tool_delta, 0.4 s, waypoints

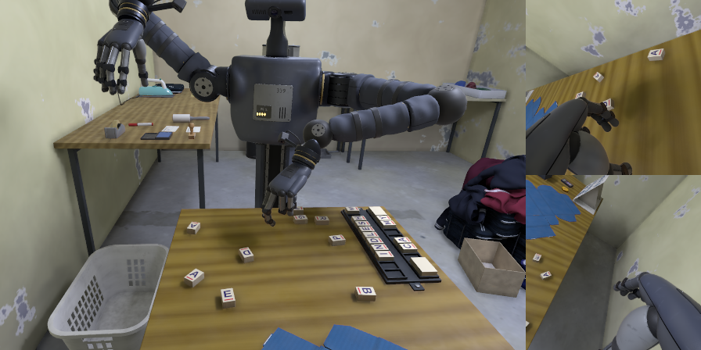R -284 98 749, 0 100 0, -14 0 -99, 96, tips 15 -12 123, 21 106 124, 4 106 125, -13 107 122, -28 104 102. L 57 404 729, 2 100 -2, 75 0 66, 54, tips 15 -12 125, 24 -81 125, 7 -81 125, -10 -40 66, -21 -39 59. Base. Camera 465, 1 38 93, 100 -3 0

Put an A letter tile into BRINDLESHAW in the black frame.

R500500500500500500500 L616386499499502445499t500500500i500500500m500501500r500500500l500500500 B500500500
